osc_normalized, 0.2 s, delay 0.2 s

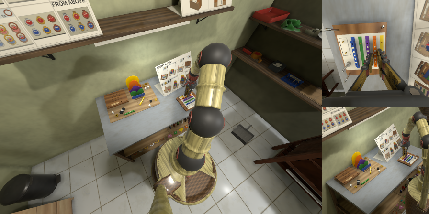R 483 -385 57, 0 0 -100, 100 0 0, 13. Base. Camera 38 152 869, 46 -26 -85, -49 -87 0

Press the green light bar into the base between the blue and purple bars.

[0.046, 0.266, 0.117, -0.001, -0.003, 0.212, 0.68, 0.000, 0.000, 0.000]
